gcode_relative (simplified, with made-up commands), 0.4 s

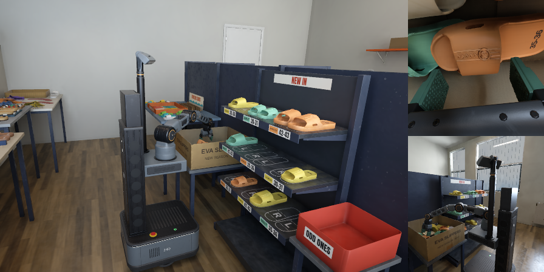R 564 435 679, 6 23 -97, -100 -4 -7, 91. Base. Camera -402 -1671 1375, 39 88 -27, 92 -40 3

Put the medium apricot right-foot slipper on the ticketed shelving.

G91 G1 X2.7 Y0.2 Z-2.8 A1.2 B1.3 C-1.5 S91.0
